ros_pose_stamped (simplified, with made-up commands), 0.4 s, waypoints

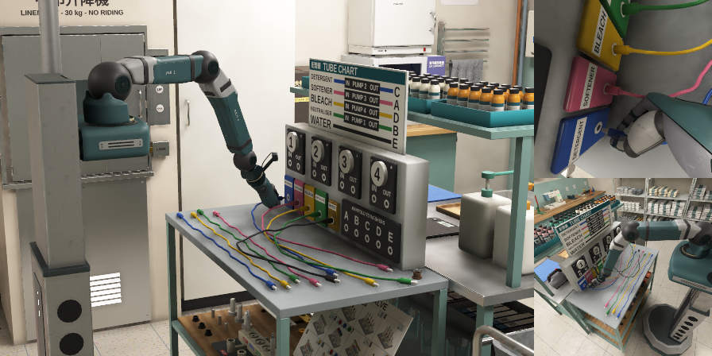R 685 302 53, 63 69 -34, 7 -49 -87, 3, tips 16 34 124, 16 59 125, 7 45 62. Camera -388 -2023 707, 40 89 -22, 91 -41 0
pose: {position: {x: 0.6845, y: 0.3017, z: 0.0528}, orientation: {x: -0.807, y: 0.142, z: -0.308, w: 0.483}}
gripper: {position: 0.0033}
thumb: {thumb_x: 0.0164, thumb_y: 0.0342, thumb_z: 0.1236}
index: {index_x: 0.0156, index_y: 0.0594, index_z: 0.1253}
middle: {middle_x: 0.0067, middle_y: 0.0455, middle_z: 0.0623}

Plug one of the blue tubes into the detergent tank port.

pose: {position: {x: 0.6948, y: 0.3017, z: 0.0522}, orientation: {x: -0.798, y: 0.160, z: -0.315, w: 0.489}}
gripper: {position: 0.0000}
thumb: {thumb_x: 0.0164, thumb_y: 0.0452, thumb_z: 0.1205}
index: {index_x: 0.0177, index_y: 0.0464, index_z: 0.1213}
middle: {middle_x: 0.0066, middle_y: 0.0455, middle_z: 0.0623}
